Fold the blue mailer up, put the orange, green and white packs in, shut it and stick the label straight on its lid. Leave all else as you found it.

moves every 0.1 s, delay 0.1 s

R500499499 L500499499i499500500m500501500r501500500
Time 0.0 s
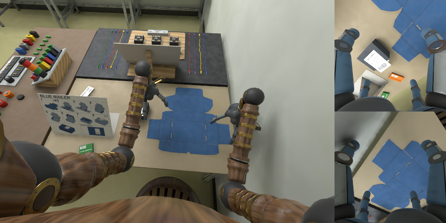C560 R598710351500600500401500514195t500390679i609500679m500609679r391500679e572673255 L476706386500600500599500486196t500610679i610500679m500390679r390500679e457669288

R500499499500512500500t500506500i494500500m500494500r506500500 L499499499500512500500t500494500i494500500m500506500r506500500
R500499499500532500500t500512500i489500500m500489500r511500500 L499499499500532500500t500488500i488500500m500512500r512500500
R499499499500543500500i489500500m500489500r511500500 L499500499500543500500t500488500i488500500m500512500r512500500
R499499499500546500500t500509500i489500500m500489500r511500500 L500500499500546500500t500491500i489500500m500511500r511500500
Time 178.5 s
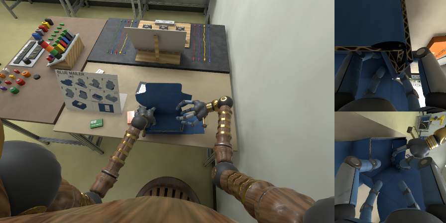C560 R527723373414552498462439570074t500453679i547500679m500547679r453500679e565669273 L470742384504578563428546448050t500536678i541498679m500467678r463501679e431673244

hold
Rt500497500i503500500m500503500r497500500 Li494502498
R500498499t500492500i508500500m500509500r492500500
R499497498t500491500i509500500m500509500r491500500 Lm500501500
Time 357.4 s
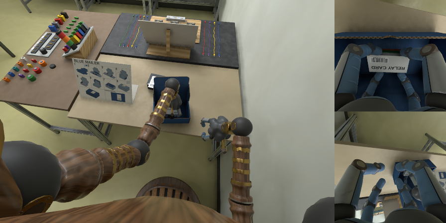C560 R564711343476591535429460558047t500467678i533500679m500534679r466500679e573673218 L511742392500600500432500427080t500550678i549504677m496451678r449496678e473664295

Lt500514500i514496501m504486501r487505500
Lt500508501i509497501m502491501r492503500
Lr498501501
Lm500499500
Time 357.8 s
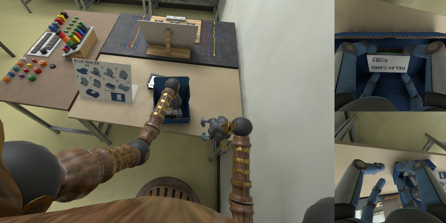C560 R564711343476591535429460558047t500467678i533500679m500534679r466500679e573673218 L511742392500600500432500427104t500562679i562500678m499438679r437500679e473664295

Lr501500500
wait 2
R499497499 L499498499e504497500
R499492499e500492502 L499492499m501500500e504491500
R499484499e500484502 L500483499e502483501
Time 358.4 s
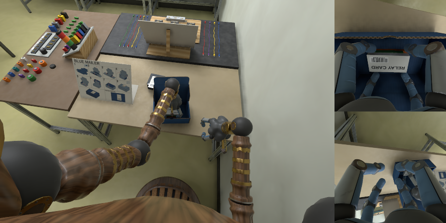C560 R564710343476591535429460558047t500467678i533500679m500534679r466500679e573674217 L511742392500600500432500427105t500562679i562500678m500438679r438500679e474665294

R499477499e500480503 L499477499e500479501
R499473499e499480504 L499473499e500479501
R499476499e499481504 L499476499e501479502
R500478499e500481503 L499479499e501479502
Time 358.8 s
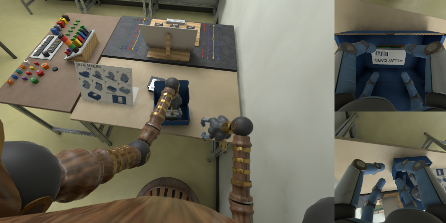C560 R564709343477591535429460558047t500467678i533500679m500534679r466500679e573673218 L511740392500600500432500427105t500562679i562500678m500438679r438500679e474664294

R500479499e500480502 L499480499e501479502
R499479499e500480502 L500479499e501479502
R499481499e500480502 L500480499e501479502
R499484499e500480501 L499484499e501479502
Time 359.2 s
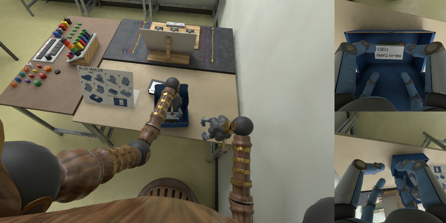C560 R564709343477591535429460558047t500467678i533500679m500534679r466500679e573674218 L511740392500600500432500427105t500562679i562500678m500438679r438500679e474665294

R499490499e500484500 L499490499e501483502
hold
hold
L499499500
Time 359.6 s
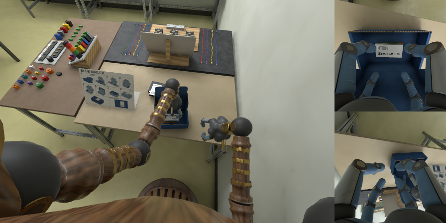C560 R564711343476591535429460558047t500467678i533500679m500534679r466500679e573673217 L511742391500600500432499427105t500562679i562500678m500438679r438500679e474664294

hold
hold
L493498481505500500500t500494500i495500500m500505500r505500500
L486497463509500499500t500488500i489500500m500511500r511500500
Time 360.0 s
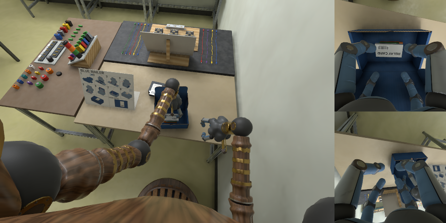C560 R564711342476591535429460558047t500467678i533500679m500534679r466500679e572673217 L510742389499600502432501427103t500561679i561500678m500438679r439500679e472666289

L479497456509498497500t500488500i489500500m500512500r512500500
L475496459505495494500t500494500i489500500m500511500r511500500
L474498468500492491500t500495500i496500500m500505500r505500500
R499500501 L476500479495490488500i496500500m500504500r503500500
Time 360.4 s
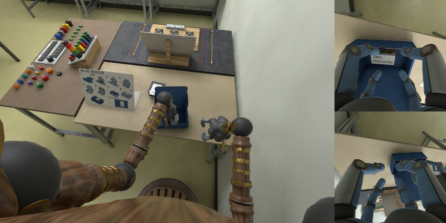C560 R564710343476591535429459558047t500467678i533500679m500534679r466500679e573673218 L501740373507599511438513423079t500550679i549500678m500451679r452500679e457674269

R489498513501501498500 L478500487492490487500t500495499i497500499m500504499r504500499
R475495528502502495500 L480499491492490488500t500499500i500500501m500500501r501500500
R466494535502503492500 L480498493492490488500i499500500m500500501
R463493536502504492500 L480499493491490488500i500500501m500499501
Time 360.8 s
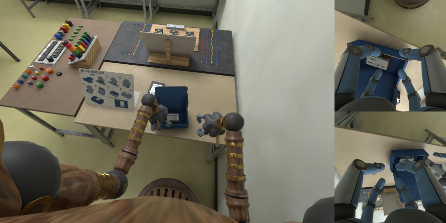C560 R555709353483591537428463559047t500467678i533500679m500534679r466500679e571674227 L493740368524597503453514413075t500546679i548500679m500452679r453500678e451674264

R463492535503503492500 L480499493491491488500
R464492535503503493500 L481498493492491488500
R465492536503503494500 L482498494492490488500
R467491536504502495500 L484500495491490488500
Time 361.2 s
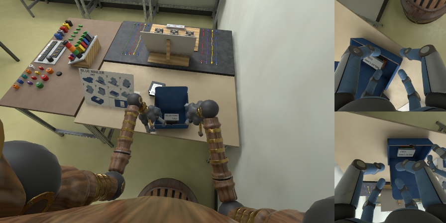C560 R540706369495591541428469561047t500467678i533500679m500534679r466500679e567674244 L486740365542591496469510405075t500547679i547500679m500452679r453500679e449674263

R467490536505501497500 L493508502493492490500
R467489535505501498500 L506517510495495493500
R468488535505500499500 L509515509497497496500
R468487535505500500500 L505506504
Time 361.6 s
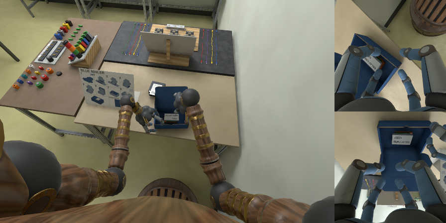C560 R524701387499588547427467560047t500467678i533500679m500534679r466500679e560672259 L486745367553585493479505402075t500547679i547500679m500452679r453500679e451674268

R469487534505500501500
R469486534505500501500
R476488538505499501500
R486492543506499501500
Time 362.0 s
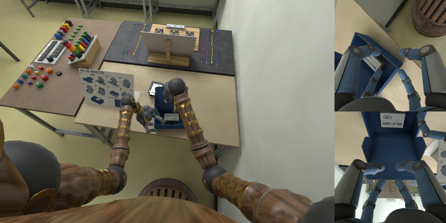C560 R511696405499585553427463557047t500467678i533500679m500534679r466500679e554667274 L486745367553585493479505402075t500547679i547500679m500452679r453500679e451674268

R496496532
R500498512502500501500
R502499500
hold
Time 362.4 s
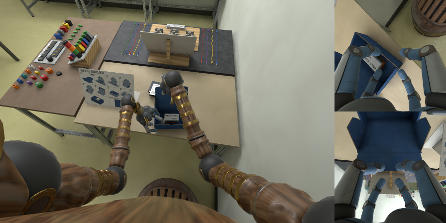C560 R510696410498583555427461557047t500467678i533500679m500534679r466500679e552665278 L486745367553585493479505402075t500547679i547500679m500452679r453500679e451674268

R502498498501500500500
hold
R501502501 L500503499
R502507505502500500500 L500513499
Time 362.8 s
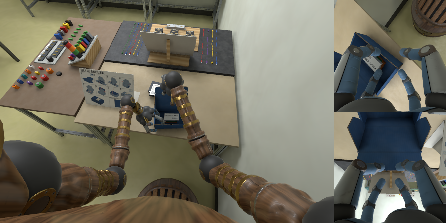C560 R511696411498583556427460556047t500467678i533500679m500534679r466500679e552665279 L486747367553585493479505402075t500547679i547500679m500452679r453500679e451674268

R502512508503500500500t500503501i496500500m500496500r504500500 L501521498
R502515504504500500500t500504501i495500500m500495500r505500500 L501524497
R502516499504500500500t500504500m500495500r505500500 L501524496500500500500
R501516497503500500500t500506500i495500500m500495500r505500500 L501521495
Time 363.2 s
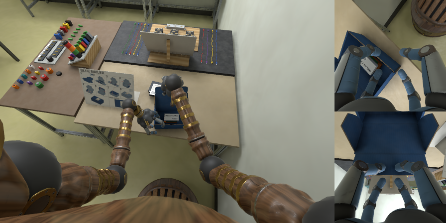C560 R511702413499580560427458555040t500470679i530500679m500530679r470500679e553666277 L486756366553584492478505402075t500547679i547500679m500452679r453500679e452674269

R501514497503500500500t500506500i495500500m500495500r505500500 L501517494500500501500
Ri495500500m500495500r505500500 L500512493
R501501498t500506500i495500500m500494500r506500500 L500508492
Rt500506500i494500500m500494500r506500500
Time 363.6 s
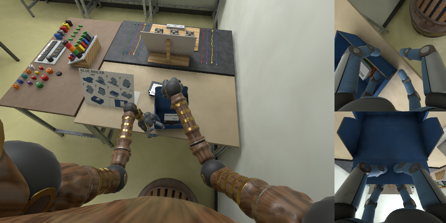C560 R511706413499579562427457553026t500478679i524499679m500523679r477500679e554667275 L486763364552585492478504402075t500547679i547500679m500452679r453500679e451674269

Rt500506500i494501500m500494500r506500500 L501500498
Rt500506500i499501500m500494500r506500500
Rt500502499i496501498m500496498r504500498
Rt500514491i478500487m501479487r521500487
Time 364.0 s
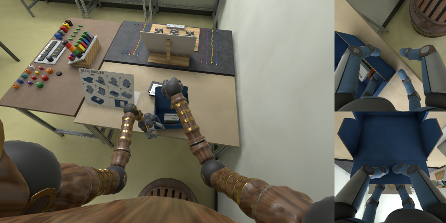C560 R511706413499579562427457554018t500482680i521500679m499520680r480501680e554667275 L486763364552585492478504402075t500547679i547500679m500452679r453500679e451674269

Rt500525482i463500474m501464473r536499473
R500499499t500530477i457501466m501458465r542499465
Rt500526481i466505473m502463469r537497469
Ri467506474m502465471 Lm499504499
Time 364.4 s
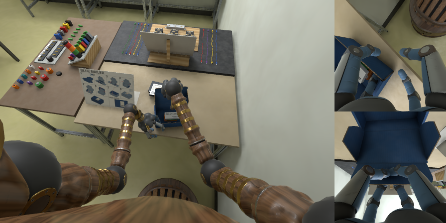C560 R511707413499579561427457554003t500489675i512496674m499512675r488502675e553667275 L486763364552585492478504402078t500547679i547500679m500449680r453500679e451674269

Rm501466472r535497471 Lm499505498
Ri467507474r535496471 Lm499506498
R502498496 Lm499506498
R502499485504500500500 Lm499506498
R501501474507500500500i467508474 Lm499506498
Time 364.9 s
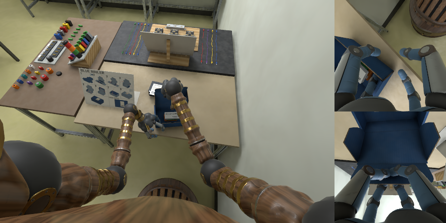C560 R511707410498579562427457553002t500489674i512497674m499512675r488502675e554668272 L486763363552585492478504402076t500547679i547500679m500451679r453500679e451674268

R501502471509500500500 Lm500506499
R501503476510501500500r534495472 Lm500505499
R502506485514501501500i466503472m500467473
R502508492517500501500t500523482
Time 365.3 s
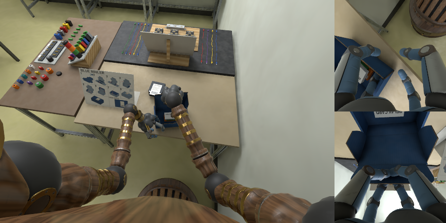C560 R511707402498571570428450548002t500490674i512497674m499511674r489502675e559672258 L486763364552585492478504402073t500547679i547500679m499455678r453500679e451674269

R501508495518500500500
R501508496519501500500 Lm501502500
R501508497520501500500t500525481m501468474r533495473
R501508498519500500500
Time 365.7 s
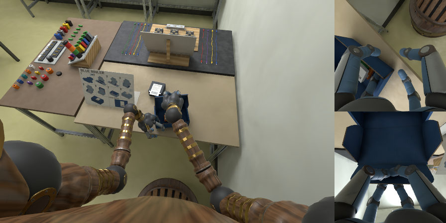C560 R512711401498551586428439535002t500489674i512497674m499511674r488501675e563674247 L486763364552585492478504402073t500547679i547500679m500454678r453500679e451674269

R500507501517500500500 Lm501502500
R501507503516500500500
R501508504515500500500t500525480m501468476r533495474
R501508504513500500500 Lm501502499
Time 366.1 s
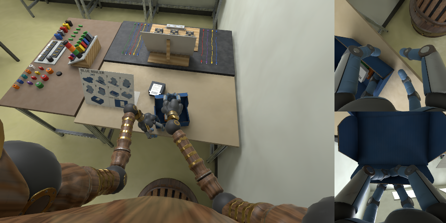C560 R511713402498530595428433519002t500490674i511497674m499511674r488501675e563674246 L486763364552585492479504402074t500547679i547500679m500454679r453500679e451674269

R501507503512500500500t500526479m501469476
R502507503512501500500
R502507504512501500500 Lm501501500
R502507504512501501500
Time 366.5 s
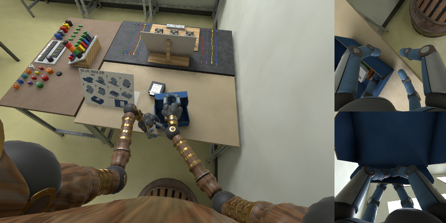C560 R511716404497513599429430507001t500490674i511498674m499511674r489501675e562674249 L486763364552585492479504402074t500547679i547500679m500453679r453500679e451674269

R502509505513500501500t500527478m502470477r532495475
R502510506516500500500
R501507505513500500500
R501503502506500500500 Lm500502499
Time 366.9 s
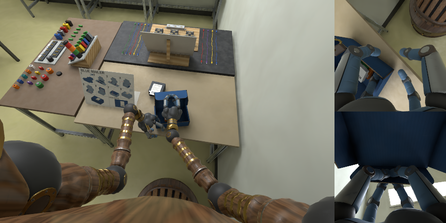C560 R511719406497492600429430492001t500490674i510498674m499511674r489501675e558672259 L486763364552585492479504402074t500547679i547500679m500453679r453500679e451674269

Rt500527477r531495476
hold
Rt500528476m502471478
hold
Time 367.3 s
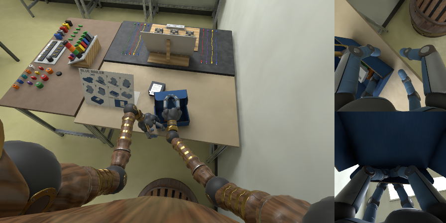C560 R511720406496490599430429490001t500490674i510498673m499511674r489501675e558672260 L486763364552585492478504402074t500547679i547500679m500453679r453500679e451674269

hold
R502500499 Lm500502500
R502501498t499527477i469502475m502474481r528495480
R502502494t499525479i473501479m502478485r524495484
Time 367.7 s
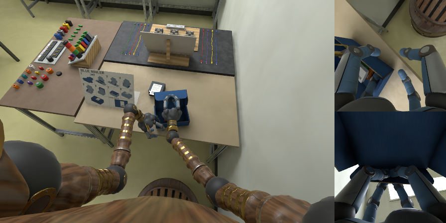C560 R511720406496490599430429490001t500490674i510499673m499511674r489501675e558672259 L486763364552585492478504402075t500547679i547500679m500453679r453500679e451674269

R502502490499501500500t500518487i481501487m502485491r516496490
R502504489497501500500t500505497i494500497m501495498r505499498
R501506489495501499500t500499500i501500500m500501500r500500499
R501507489494501499500t500499500r499500500
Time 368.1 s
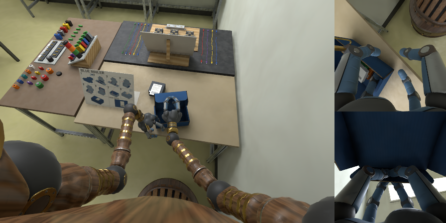C560 R511722402497494600430429493004t500488675i512499675m497512676r486501676e559673255 L486763364552585492478504402075t500547679i547500679m500453679r453500679e451674269

R502508489493501500500t500501499i499500499m501499499r502500499
R502507491493501500500t500501499i499500499m502498499r502499499
R501508492493500500500t500498499i501500499m503500498r501499498
R501508495493500500500t500490501i508500501m505508500r493497499
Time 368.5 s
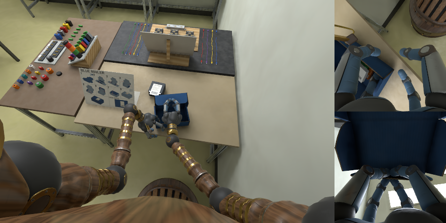C560 R511725399497505600429429501011t500486675i514499674m494516676r482504677e561674250 L486763364552585492478504402075t500547679i547500679m500453679r453500679e451674269

R502509497492501499500t500493502i505501502m506505500r497496500
R502509498491501499500t500486503i512501504m506512502r490495501
R502507499491500500500t500492502m507509502r491495502
R502505501490500500500t500490501i513501502m508514501r486496501
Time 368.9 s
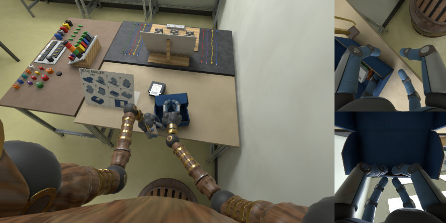C560 R511729398497515599429430509035t500473678i523499677m497528678r473500678e562674247 L486763364552585492478504402074t500547679i547500679m500453679r453500679e451674269

R502505504490501500500t500494501m508511501r488497501 Lm500502499
R501509506490500500500m508508500
R500513508489500500500i503500501r500501501
R500512511490500499500m506499500r504502500
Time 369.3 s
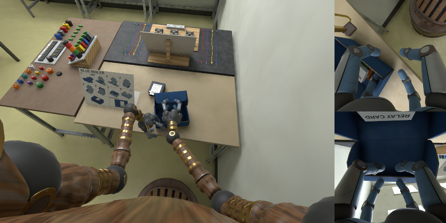C560 R511734401497531595429433520054t500467679i532500679m502541679r463498679e562674249 L486763364552585492478504402074t500547679i547500679m500453679r453500679e451674269

R500509514492500499500m505496500
R500508517494500500500m503495500
R500507518496500500500m501494500
R501507517497500499500m500494499
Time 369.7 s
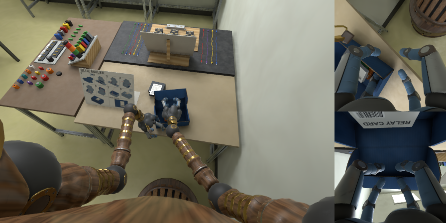C560 R511738408497538592428435525050t500467679i533500679m505537679r466500679e559673256 L486763364552585492478504402074t500547679i547500679m500453679r453500679e451674269

R502505513497500499500m499494499
R501499496m498495499 Lm500502500
R501495478500501500500
R501492469502501500500m497498500
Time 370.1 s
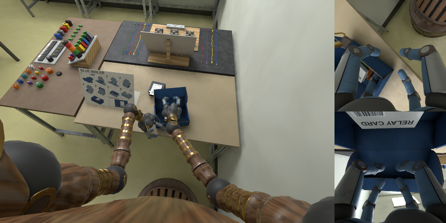C560 R511737404498539592428435526043t500467679i533500679m503530678r467500679e560673255 L486763364552585492478504402074t500547679i547500679m500453679r453500679e451674268

R501490469m497500501
R501487470m497501501
R501482472498500500500m499502501
R501474475495500500500
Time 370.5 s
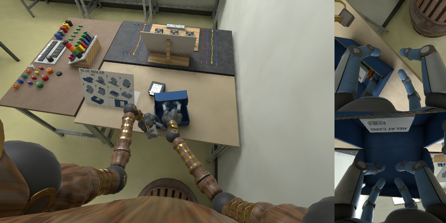C560 R512731392498541591428436527044t500467679i533500679m500531679r467500679e564674243 L486763364552585492478504402074t500547679i547500679m500454679r453500679e451674269

R500471479493500500500
R500481487495500500500m500501500
R500493495 Lm501500500
hold
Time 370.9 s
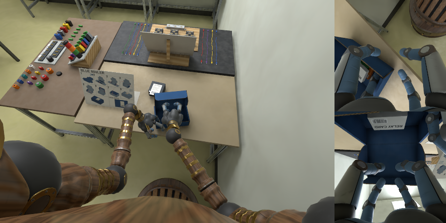C560 R511725388497547588428438531046t500467679i533500679m500532679r467500679e567675237 L486763364552585492478504402074t500547679i547500679m500454679r453500679e451674269

hold
hold
Lm499499500
R502499498
hold
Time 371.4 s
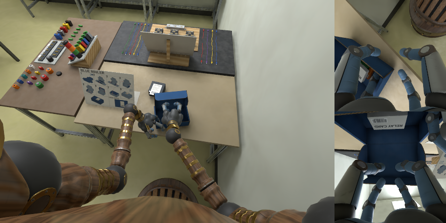C560 R512725387498546589428438531046t500467679i533500679m500533679r467500679e567675237 L486763364552585492478504402074t500547679i547500679m500453679r453500679e451674269

R501499499
hold
hold
R503486502495498500500t500496500i504500500m500504500r497500500 L505494502500496500500
R504472504489495500500t500494500i506500500m500506500r495500500 L510488506500492500500
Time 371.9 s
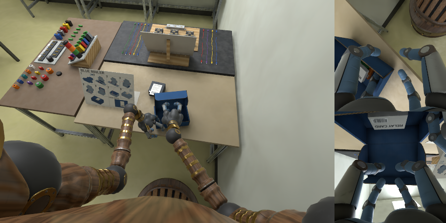C560 R513721388496551586427440533049t500465679i534500679m500534679r466500679e567675237 L488761365553585494483504402074t500547679i547500679m500453679r453500679e451674269

R503466507486494499500 L509478504501492500500
R502467510485494499500 L504465498501495499500
R499471514483495499500 L501466490504495498500t500494500i494500500m500506500r505500500
R497478518482497499500 L501481481509492497500t500488500i488500500m500511500r511500500e473501457
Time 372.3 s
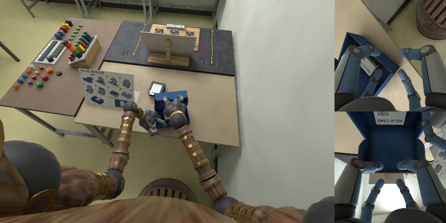C560 R513710392491567574424448539057t500461679i538500679m500538679r462500679e563674246 L489750365553585501491507401073t500546679i547500679m500454679r454500679e447674261

R497484522482499498500 L502495476512490496500t500488500i487500500m500512500r512500500e465498447
R497488524482500498500 L503501476513489495500i488500500m500512500r512500500
R497491527482500498500 L505505478513489495500t500495500i494500500m500506500r505500500
R497495530481500498500 L507507481514489495500t500499500i499500500m500501500r501500500
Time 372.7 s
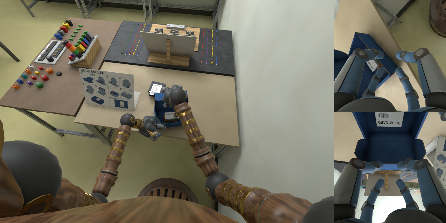C560 R511706402493584554422462550057t500461679i539500679m500538679r462500679e556669270 L491749356555580525507525403047t500534679i533500679m500467679r467500679e434672239

R497499532482500498500 L509509486513488497500t500495499i494500498m500505498r505500498
R498501533483500498500 L511512492513488499500t500499500i499500500m500502500r502500500
R498501526486500499500 L514514497513488500500t500497498i494500498m500505498r504500498
R499498512 L515516500512487502500t500501501i501500501m500499501r500500501
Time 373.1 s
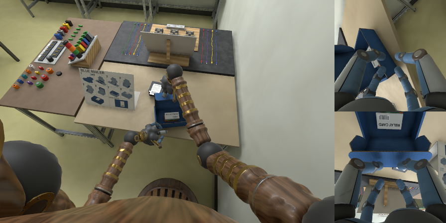C560 R510707415496595531421478557057t500461679i539500679m500538679r462500679e548656296 L496754354550572548524542412042t500531679i530500679m500470678r469500678e430669226

R501498500498500500500 L516516503512486502500t500501500i501500500
L516516503512487502500t500501501m500498501
R501498498 L516515504511488503500e530502497
L515514507508491502500e530503503
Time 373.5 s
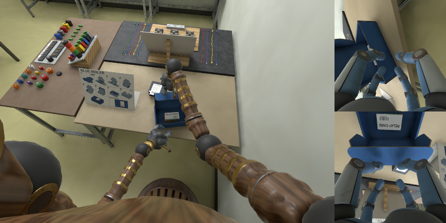C560 R510707416496596529421479558057t500461679i539500679m500538679r462500679e548655298 L502762358535563569539557428043t500531679i531500679m500469679r469500679e440670223

L514513509506493501500e530503506
L513512510504496501500e525504510
L513510511502499501500e517504515
L509506508e510503513
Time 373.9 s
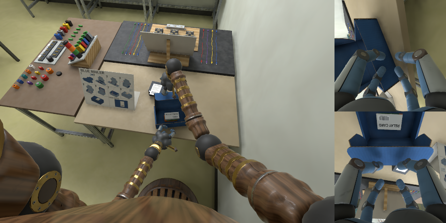C560 R509707415496596529421479558057t500461679i539500679m500538679r462500679e547654297 L507767363531560574542561433043t500531679i531500679m500469679r469500679e450671227

L504503502e504501507
Le500501503
hold
hold
